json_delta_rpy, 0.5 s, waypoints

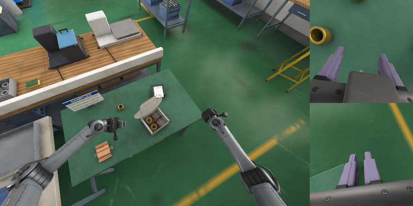R 510 -439 895, 14 -52 -84, -97 -24 -1, 16. L 488 265 895, 36 5 -93, -4 -100 -7, 70. Base. Head 0 63. Camera 223 0 1744, 45 0 -89, 0 -100 0

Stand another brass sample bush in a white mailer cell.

{"right": {"position": {"x": -0.1, "y": -0.4, "z": 0.2}}, "left": {"position": {"x": 28.2, "y": 115.3, "z": -1.4}, "rotation": {"roll": -4.0, "pitch": 8.4, "yaw": -13.2}}, "base": {"forward": 0.0, "left": 0.1, "turn_left": 0.0}, "head": {"pan": -0.1, "tilt": 0.0}}
